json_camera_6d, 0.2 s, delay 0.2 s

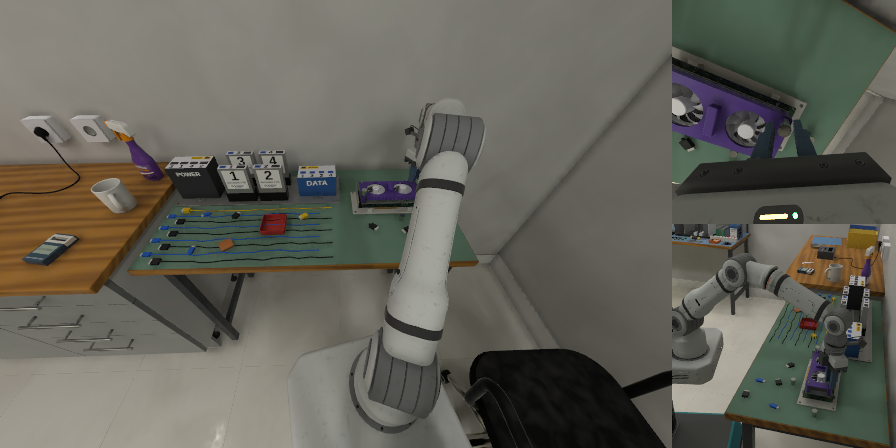R 302 -180 858, 0 69 73, 86 -37 34, 26. Camera 590, 0 -69 -72
{"arm": {"position": [0.302, -0.180, 0.858], "rotation": [-0.504, -0.626, 0.595, 0.864, -0.368, 0.343], "gripper": 0.026}}

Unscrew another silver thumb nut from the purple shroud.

{"arm": {"position": [0.302, -0.180, 0.858], "rotation": [-0.633, -0.561, 0.533, 0.774, -0.462, 0.433], "gripper": 0.000}}
